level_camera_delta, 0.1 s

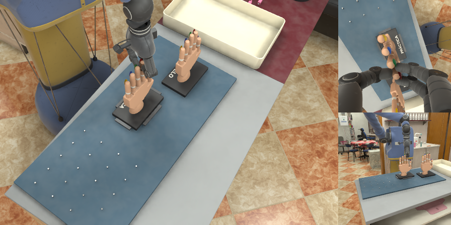R -33 878 698, 3 100 6, -49 -4 87, 3, tips 0 -15 158, 15 10 158, -15 12 159. Camera 1101, 5 85 52, 100 -6 0

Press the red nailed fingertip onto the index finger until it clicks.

R500502500500500500497t500507496i500496498m500493496
